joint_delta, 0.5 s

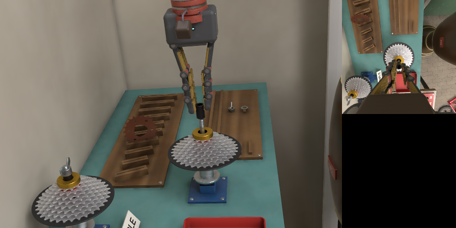R joints -6 -6 39 105 -1 42 101, 471 42 208, -1 -1 -100, -100 9 0, 15. Torso joints 255. Base. Camera 445 867 577, 9 -90 -43, -99 -4 -12

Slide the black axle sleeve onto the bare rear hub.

R501506505499500489499495
